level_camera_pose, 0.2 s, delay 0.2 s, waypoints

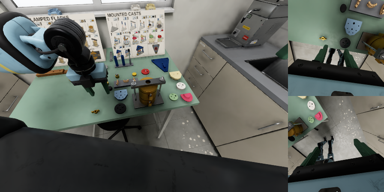R 347 103 177, 0 100 0, 99 0 -14, 110. L -185 315 252, 0 100 1, 98 0 18, 52. Base. Head 8 54. Camera 1337, 0 81 59, 100 0 0
R587526294500600500599500486110 L454579313500600501598500518052 B500500500 E500500

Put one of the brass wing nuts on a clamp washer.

L445589309499600501597501525052 E499500
